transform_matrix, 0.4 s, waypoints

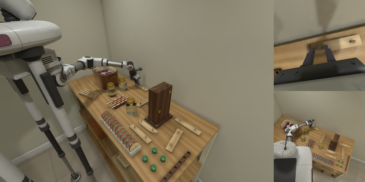R 875 -220 834, 31 -14 -94, -41 -91 0, 34. Base. Camera -151 -748 1456, 75 40 -53, 44 -90 -4
matrix: 0.857 -0.412 0.310 0.875 -0.388 -0.911 -0.140 -0.220 0.340 0.000 -0.940 0.834; gripper: 0.034
base: 0.000 0.000 0.000

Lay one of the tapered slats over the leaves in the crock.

matrix: 0.858 -0.409 0.311 0.874 -0.384 -0.913 -0.139 -0.220 0.341 0.000 -0.940 0.831; gripper: 0.000
